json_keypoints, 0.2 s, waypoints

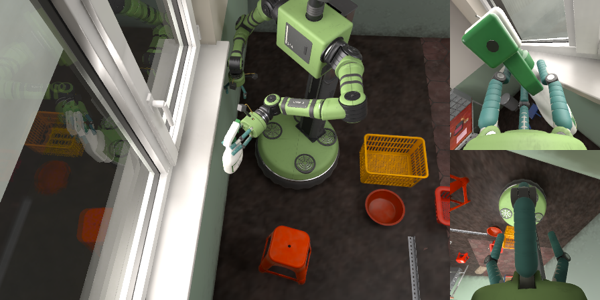R 309 -213 850, 0 0 -100, 0 -100 0, 102. L 658 224 1301, 99 13 -4, 13 -99 0, 46. Camera 955 741 2463, -21 -40 -89, -79 61 -9
{"right": {"points": [309.1, -212.9, 970.2, 308.9, -151.8, 850.2, 308.9, -273.8, 850.1]}, "left": {"points": [539.5, 208.0, 1305.2, 662.7, 190.9, 1300.8, 654.1, 256.4, 1300.7]}}

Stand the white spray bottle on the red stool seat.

{"right": {"points": [308.5, -213.3, 970.0, 308.4, -152.2, 850.1, 308.4, -274.2, 850.0]}, "left": {"points": [531.4, 273.3, 1215.2, 654.4, 265.9, 1210.6, 644.7, 321.8, 1210.9]}}
